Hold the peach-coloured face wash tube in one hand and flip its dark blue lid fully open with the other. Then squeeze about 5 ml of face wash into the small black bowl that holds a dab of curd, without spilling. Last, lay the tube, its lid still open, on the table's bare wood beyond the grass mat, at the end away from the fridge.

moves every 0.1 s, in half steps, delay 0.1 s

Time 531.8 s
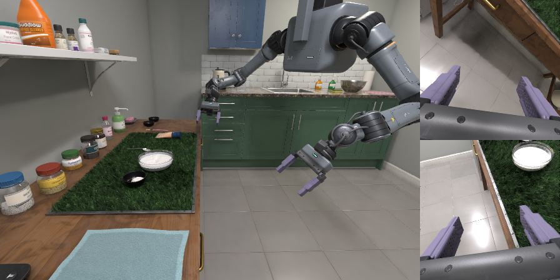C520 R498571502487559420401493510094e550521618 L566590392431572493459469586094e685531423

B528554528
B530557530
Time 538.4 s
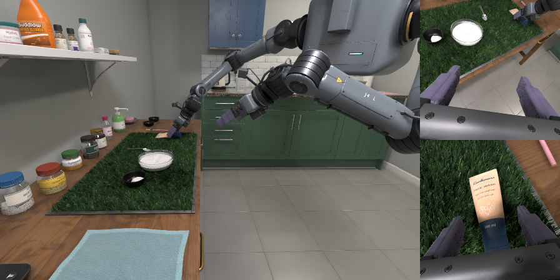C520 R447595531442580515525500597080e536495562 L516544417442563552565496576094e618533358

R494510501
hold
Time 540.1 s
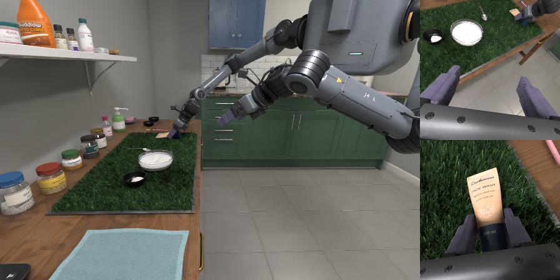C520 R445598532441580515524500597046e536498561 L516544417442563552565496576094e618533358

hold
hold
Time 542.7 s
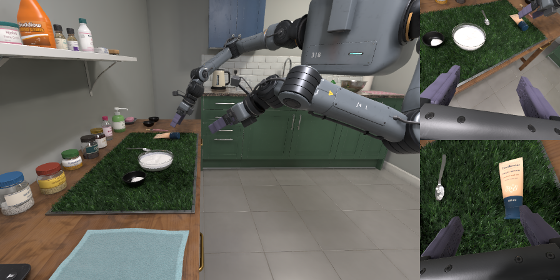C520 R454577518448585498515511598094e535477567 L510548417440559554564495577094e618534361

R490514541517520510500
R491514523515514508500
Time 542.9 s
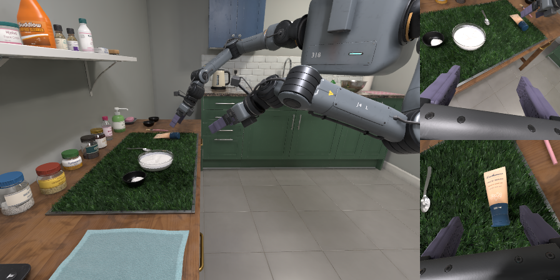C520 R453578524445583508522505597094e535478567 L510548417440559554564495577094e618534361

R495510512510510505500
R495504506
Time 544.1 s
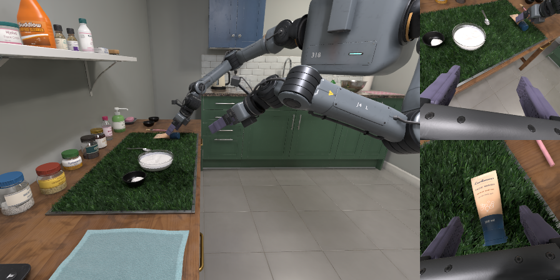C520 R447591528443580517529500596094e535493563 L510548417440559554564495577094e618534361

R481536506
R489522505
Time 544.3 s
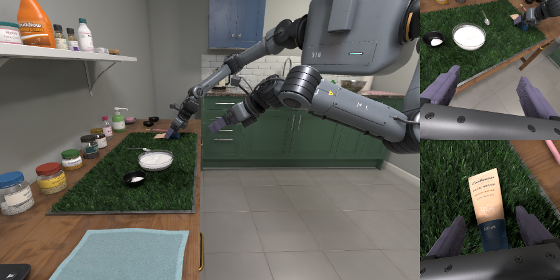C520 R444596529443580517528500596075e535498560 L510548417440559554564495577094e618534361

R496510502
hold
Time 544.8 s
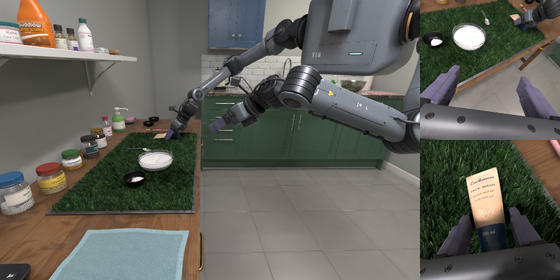C520 R443598529443580517529500596063e535501558 L510548417440559554564495577094e618534361

R500500498
R500502498500500500493
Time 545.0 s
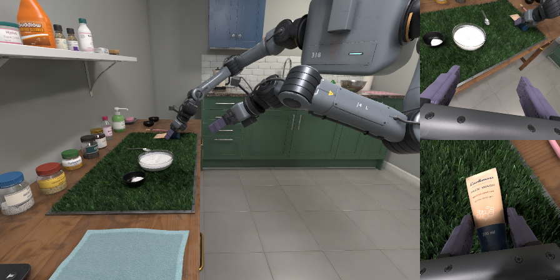C520 R443598529443580518529500596056e535501558 L510548417440559554564495577094e618534361

R500500500
R500500500500500500493
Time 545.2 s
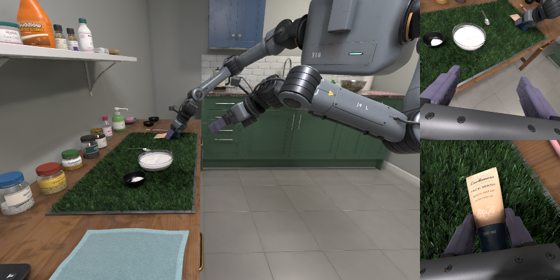C520 R443598529443580517529500596049e535501558 L510548417440559554564495577094e618534361

hold
R500500500
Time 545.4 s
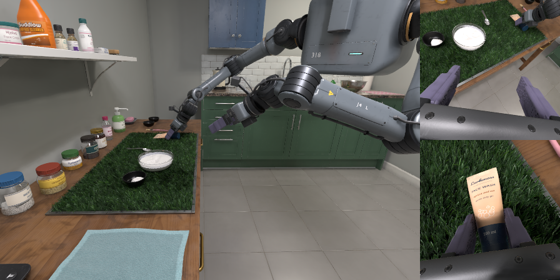C520 R443598529443580518529500596047e535501558 L510548417440559554564495577094e618534361

hold
R500500500500500500493
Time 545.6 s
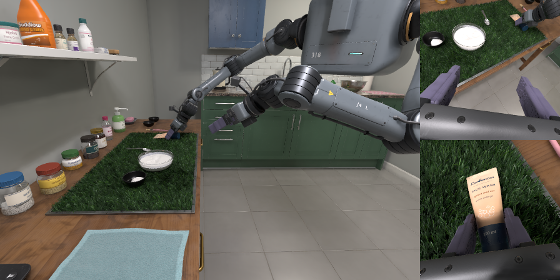C520 R443598529443580518529500596047e535501558 L510548417440559554564495577094e618534361

R500500500500500500504
hold
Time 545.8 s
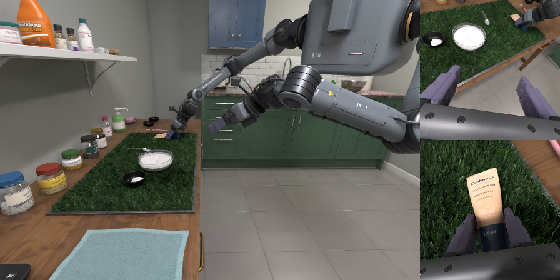C520 R443598529443580518529500596046e535501558 L510548417440559554564495577094e618534361

hold
hold
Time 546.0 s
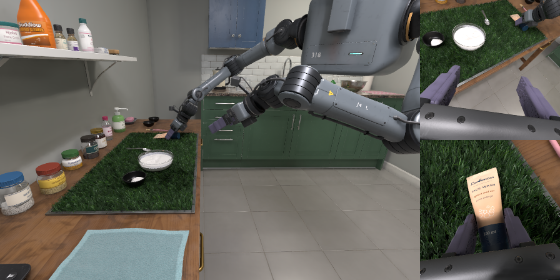C520 R443598529443580518529500596046e535501558 L510548417440559554564495577094e618534361

hold
hold
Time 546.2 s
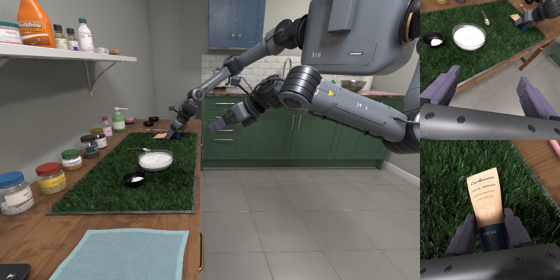C520 R443598529443580518529500596046e535501558 L510548417440559554564495577094e618534361

R500486496498498500500
R503470490496496498500 L498502500
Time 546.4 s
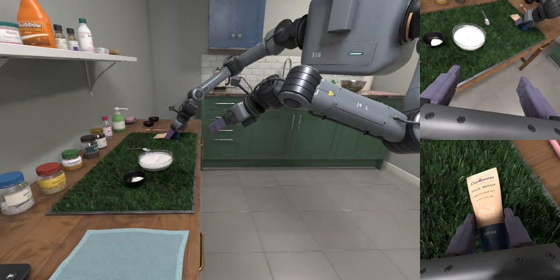C520 R443598529443580518529500596046e535501558 L510548417440559554564495577094e618534361

R507454473492490495500 L494504501502500500500
R514446447485484492500 L492504501
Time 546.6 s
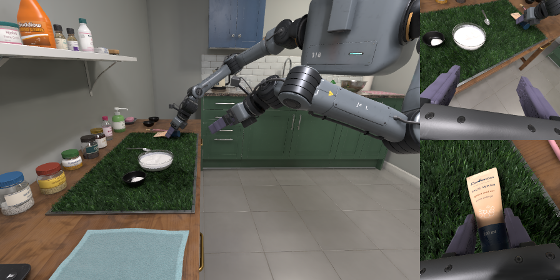C520 R444594527443581514527502596046e535499560 L509549417440559554564494577094e618534361

R519450432481482490500 L492506499
R522458422481480488500 L492506499502500502500
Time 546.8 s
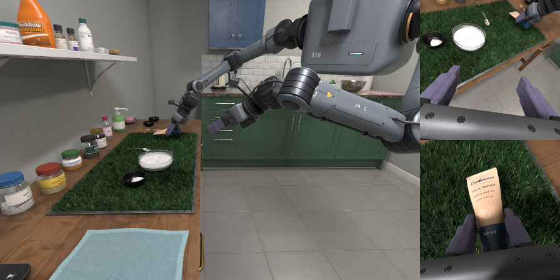C520 R446588520445583505521507598046e534494562 L509549417440559554564494577094e617534361

R523464412481480488500 L492506501
R524468408479480490500 L494506501
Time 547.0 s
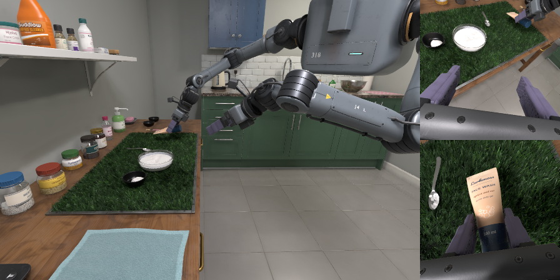C520 R449584511449586495513513598046e534491562 L508550417439558555564494577094e617535362

R526472404481480492500 L492504501502498500500
R529474402483482492500 L492506501
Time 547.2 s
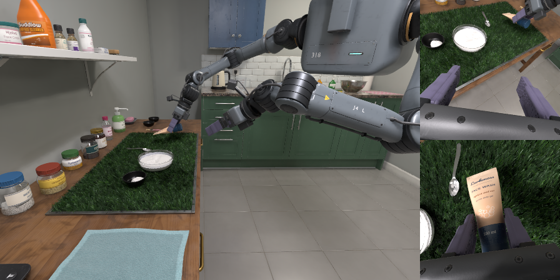C520 R451580501453587485507520598046e533491562 L507551417439558555564494577094e617535362

R529476400483484492500 L492506501502500502500
R529476400485486492500 L492506501
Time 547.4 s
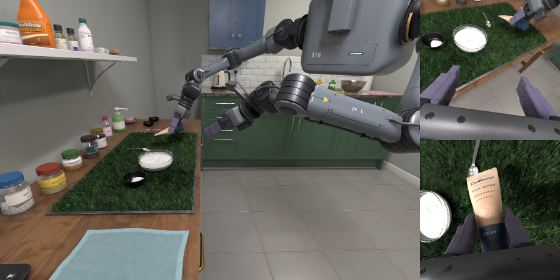C520 R455578490457587477501526596046e532492561 L506551417439557555563493577094e617535362

R529480400487486495500 L492506499
R529480397487486495500 L492506499502500500500
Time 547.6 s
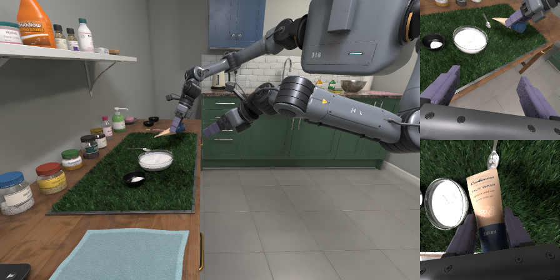C520 R458575479461587470497532595046e531495558 L505552418439556555564494577094e617535363

R529482397487488495500 L492506501
R529484398487488495500 L492506501502498502500
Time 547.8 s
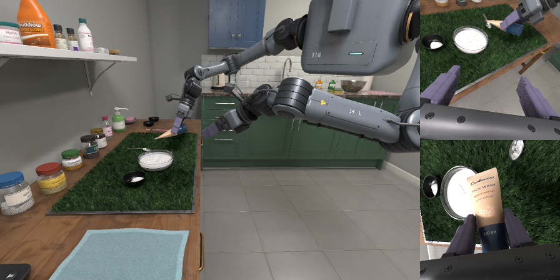C520 R461573468464586463493537593046e530500554 L504553417439556556564493577094e617535363

R531484399488488497500 L492506499
R531484397488490497500 L494506499502500500500
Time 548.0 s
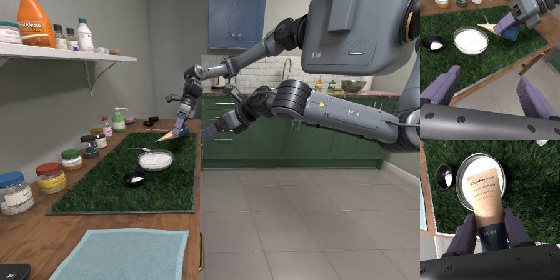C520 R464572459467585459490540591046e528504550 L503553418438555556563493577094e616535363

R529486395488490497500 L492504499502500500500
R529488398490490497500 L492506499
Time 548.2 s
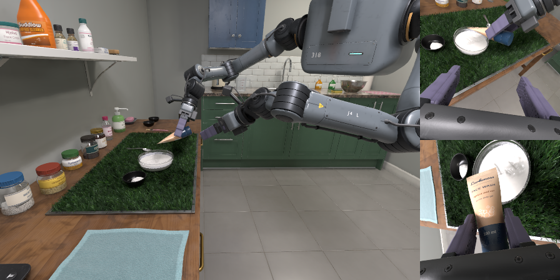C520 R468570445470583453486545588046e527508544 L502554418438555556563493577094e616535364

R529486398490492497500 L492506501502500502500
R531488399490492497500 L492506501
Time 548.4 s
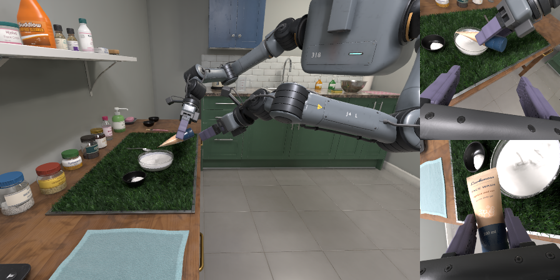C520 R472568434473581449484549586046e525512538 L502555418438554556563492577094e616535364

R528490408492492497500 L494506501
R522492422494494497500 L494504501502500500500
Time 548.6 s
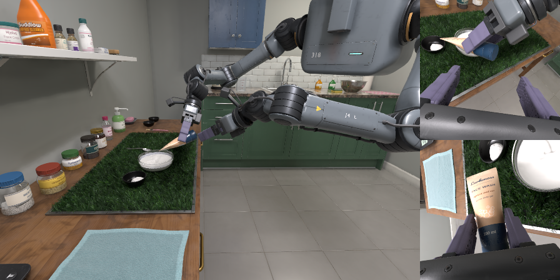C520 R475567423476580445482552584046e523515530 L501555418437553557563492577094e616535364

R514492445494496499500
R510496467496498500500 L498500500
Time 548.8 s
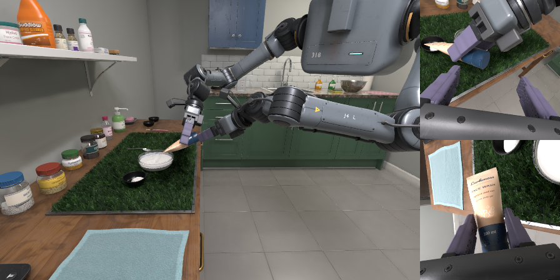C520 R477566415477579443480554582046e522517524 L500556418437553557563492577094e615535365

R505498487
hold
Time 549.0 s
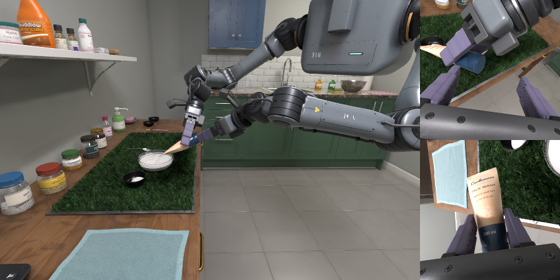C520 R478566412478578442480555581046e522518521 L500556418437553557563492577094e615535365

hold
hold
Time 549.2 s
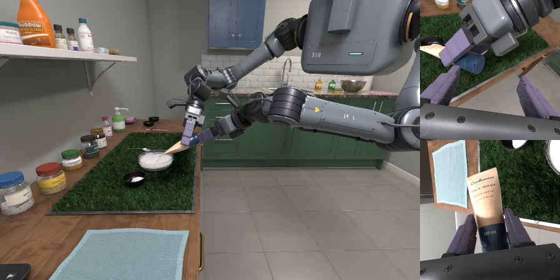C520 R478566412478578442480555581046e522518521 L500556418437553557563492577094e615535365

hold
L498504504500498502500
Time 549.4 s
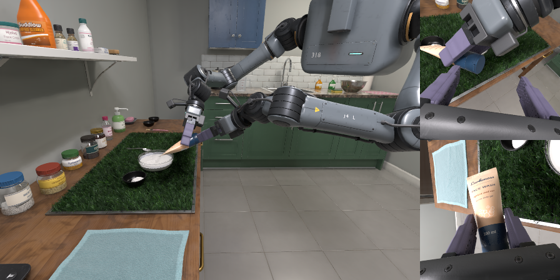C520 R478566412478578442480555581046e522518521 L500556418437553557563492577094e615535365

L495508510502498502500
L492510515504498502500
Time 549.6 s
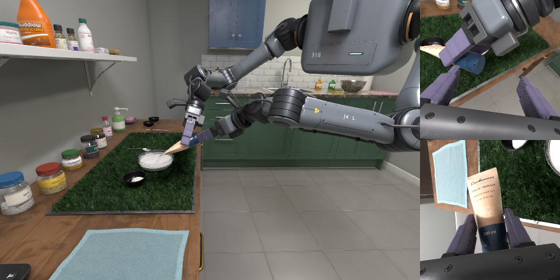C520 R478566412478578442480555581046e522518521 L500556418436552557563492577094e616535365

L490512519504498504500
R500500500 L492512519
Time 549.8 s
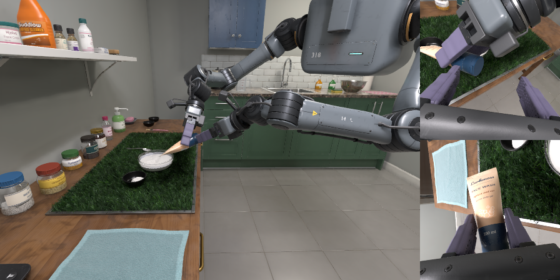C520 R478566412478578442480555581046e522518521 L499557420435551557562492578094e616536366

L496510520
L501504514
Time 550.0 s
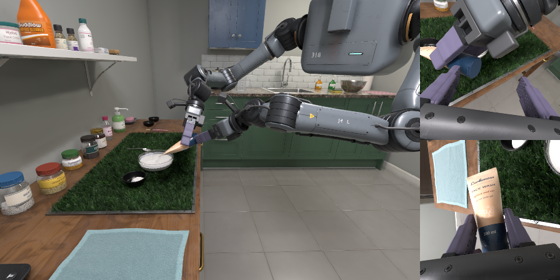C520 R478566412478578442480554581046e522518521 L498559422435550557562492578094e616537368

L505500511
L511498507e511510509
